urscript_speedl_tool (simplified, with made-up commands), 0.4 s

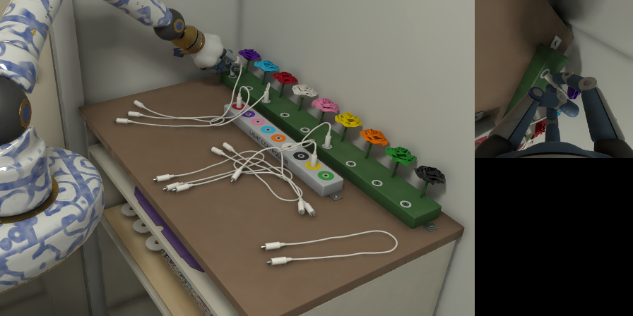R 8 678 1464, 60 64 49, 52 -77 37, 17, tips 0 28 102, 11 0 143, -10 0 143. Base. Camera 1585, 2 55 83, 100 -4 0

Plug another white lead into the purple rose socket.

speedl(in_tool([-0.002, -0.009, 0.005, 0.00, 0.00, 0.00]), a=5)
rq_move(252)
set_thumb([0.000, 0.000, 0.000])
set_index([0.000, 0.000, 0.000])
set_middle([0.000, 0.000, 0.000])
set_base([0.000, 0.000, 0.000])
